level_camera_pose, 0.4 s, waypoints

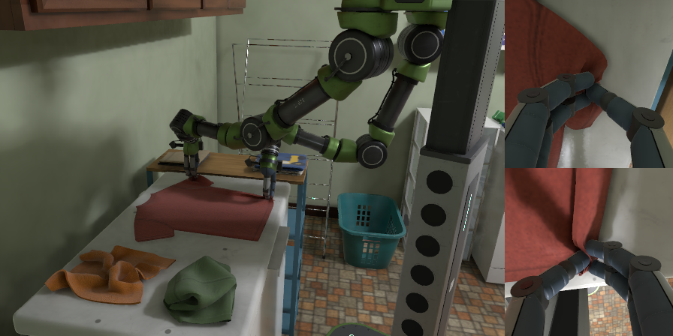R 65 623 1364, 1 100 5, 22 -5 98, 0, tips 0 -8 145, 12 5 147, -12 5 147. L -215 606 1506, 1 100 5, 22 -5 97, 0, tips 0 6 145, 12 -4 146, -12 -3 147. Base. Camera 1496, 1 36 93, 100 -2 0
R516656591501600505522495598000t500500500i500500500m500500500 L446651626501600505522495597000t500500500i500500500m500500500 B500500500

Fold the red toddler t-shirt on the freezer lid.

R516653589503599511522489597000t500526485i500479488m500479489 L445643620502599511522489597000t500474484i500520489m500523487
